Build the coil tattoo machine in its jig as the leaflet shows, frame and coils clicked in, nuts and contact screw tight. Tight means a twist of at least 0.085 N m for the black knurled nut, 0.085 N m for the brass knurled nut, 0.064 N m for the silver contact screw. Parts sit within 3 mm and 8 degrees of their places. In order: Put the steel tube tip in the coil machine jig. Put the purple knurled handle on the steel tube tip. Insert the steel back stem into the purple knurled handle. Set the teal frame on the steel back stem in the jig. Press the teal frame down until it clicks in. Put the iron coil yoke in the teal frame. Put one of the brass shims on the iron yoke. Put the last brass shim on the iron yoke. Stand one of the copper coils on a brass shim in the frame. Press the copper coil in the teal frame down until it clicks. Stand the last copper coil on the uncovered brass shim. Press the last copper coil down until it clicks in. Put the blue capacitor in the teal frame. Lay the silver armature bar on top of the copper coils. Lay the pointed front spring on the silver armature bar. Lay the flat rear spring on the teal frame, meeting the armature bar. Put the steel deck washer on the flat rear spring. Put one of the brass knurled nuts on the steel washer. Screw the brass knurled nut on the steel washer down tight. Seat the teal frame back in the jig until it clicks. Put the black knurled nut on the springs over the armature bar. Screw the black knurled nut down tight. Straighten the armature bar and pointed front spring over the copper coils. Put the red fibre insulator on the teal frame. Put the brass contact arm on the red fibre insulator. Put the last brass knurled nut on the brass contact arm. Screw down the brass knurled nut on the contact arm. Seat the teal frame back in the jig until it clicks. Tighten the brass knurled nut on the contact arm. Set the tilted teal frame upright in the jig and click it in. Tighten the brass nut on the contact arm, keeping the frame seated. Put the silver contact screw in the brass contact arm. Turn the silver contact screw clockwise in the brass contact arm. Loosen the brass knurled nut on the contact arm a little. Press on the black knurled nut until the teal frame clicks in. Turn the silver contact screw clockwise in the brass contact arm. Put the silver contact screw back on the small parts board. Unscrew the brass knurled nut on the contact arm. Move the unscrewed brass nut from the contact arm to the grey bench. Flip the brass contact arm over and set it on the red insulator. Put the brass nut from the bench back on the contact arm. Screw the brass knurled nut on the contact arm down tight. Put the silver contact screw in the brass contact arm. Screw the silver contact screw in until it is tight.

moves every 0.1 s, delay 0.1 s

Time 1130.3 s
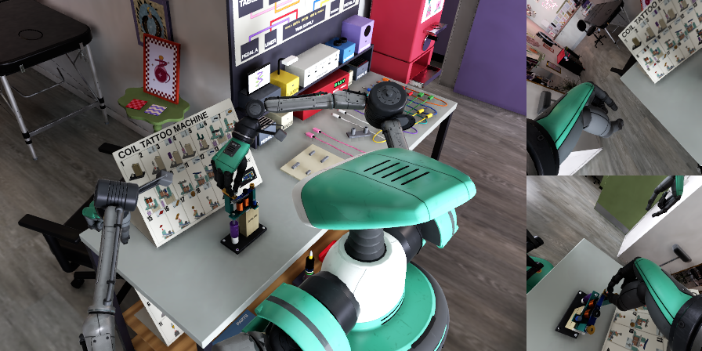C541 R477710484499600496434496425002t512534624i519558626m507545572r490541565l479540557e574658507 L421687422500600499562499421010t515471624i515436626m507456574r490460566l479461559e442675327

Rt503499500i498501500
Rt501497500i498504500
Rt501495500i499506500
Rt499496500i501504500
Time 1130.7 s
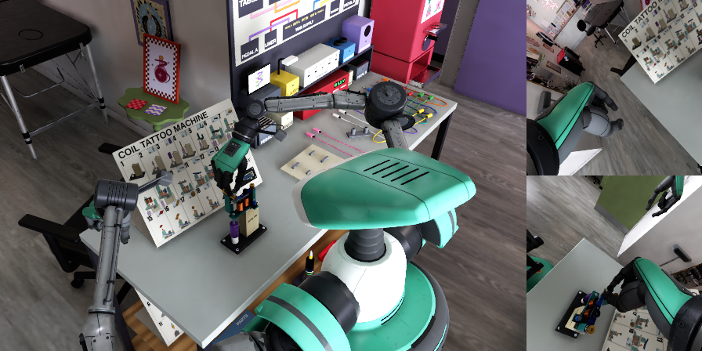C541 R477710484499600496434496425006t515532624i516561626m507545572r490541565l479540557e574658507 L421687423500600499562499421010t515471624i515436626m507456574r490460566l479461559e442675327

Rt493499500i506502500
Rt489503500i511497500
Rt488506500i512494500
Rt493507500i507493500
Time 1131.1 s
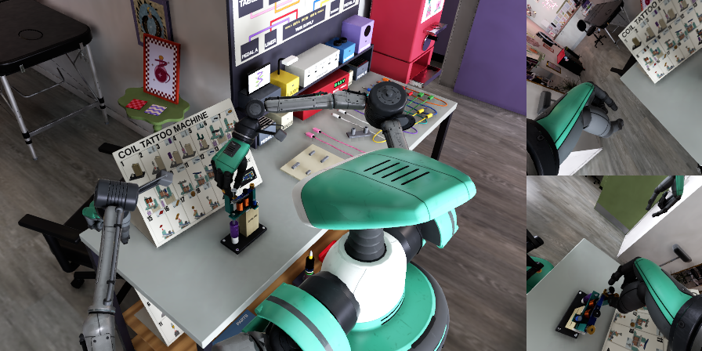C541 R477710484499600496434496425008t507531624i524562626m507545572r490541565l479540557e574658507 L421687423500600499562499421010t515471624i515436626m507456574r490460566l479461559e442675327

Rt500508500i500493499
Rt505509499i495491498
Rt507509499i494491498
Rt507505500i496495499
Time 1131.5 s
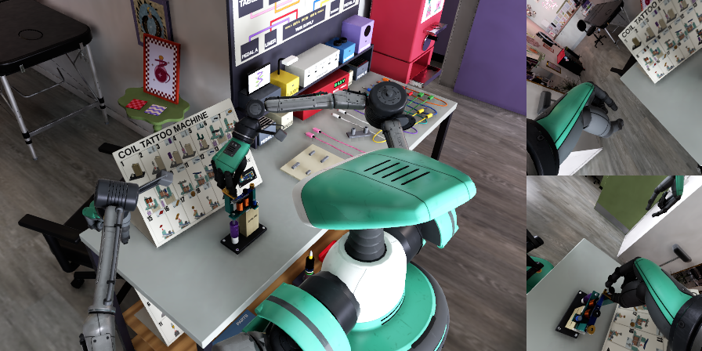C541 R478710484499600496434496425000t504538624i526554625m507545572r490541565l479540557e574658507 L421687423500600499562499421010t515471624i515436626m507456574r490460566l479461559e442675327

Rt507504499i497496498
Rt508504499i497496498
Rt508505498i496496497
Rt509505498
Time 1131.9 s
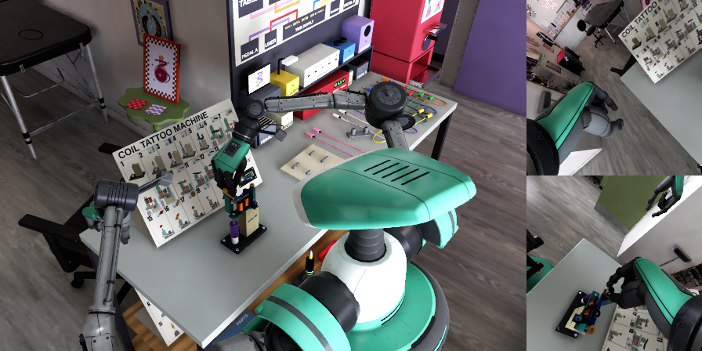C541 R477710484499600496434496425000t507536624i523556626m507545572r490541565l479540557e574658507 L421687422500600499562499421010t515471624i515436626m507456574r490460566l479461559e442675327

Ri496494497
Rt507507498i496494498
Rt507508497i497493498
Rt506508497
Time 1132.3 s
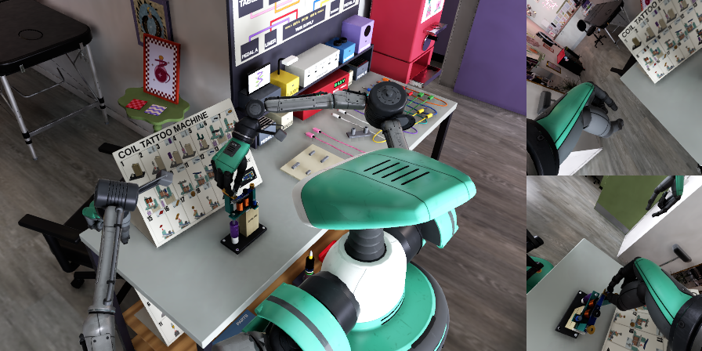C541 R477710484499600496434496425002t514534624i517559626m507545572r490541565l479540557e574658507 L421687423500600499562499421010t515471624i515436626m507456574r490460566l479461559e442675327

Rt502498500i499502500
Rt501495500i499505500
Rt500495500i500505500
Rt496497500i504503500
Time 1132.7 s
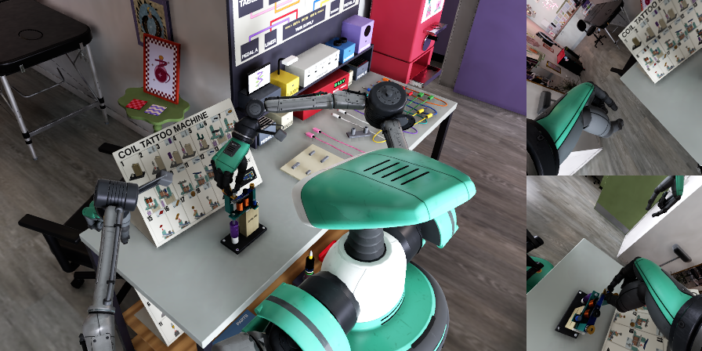C541 R477710484499600496434496425008t516530624i516563626m507545572r490541565l479540557e574658507 L421687422500600499562499421010t515471624i515436626m507456574r490460566l479461559e442675327

Rt490501500i509499500
Rt487505500i511495500
Rt490507500i509493500
Rt497507499i503493499
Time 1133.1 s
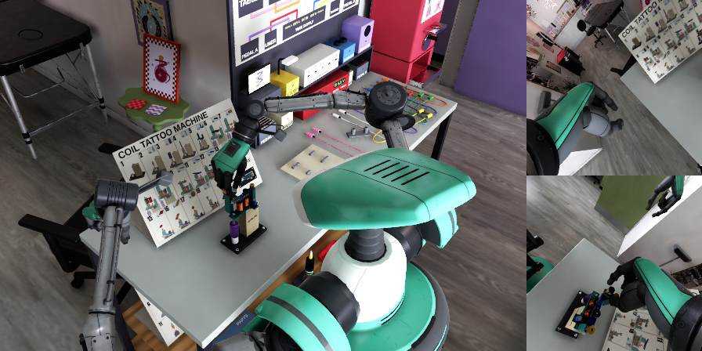C541 R477710484499600496434496425006t504532624i526561626m507545572r490541565l479540557e574658507 L421687423500600499562499421010t515471624i515436626m507456574r490460566l479461559e442675327

Rt504508499i498492498
Rt508509499i495491498
Rt508505500i496495499
hold
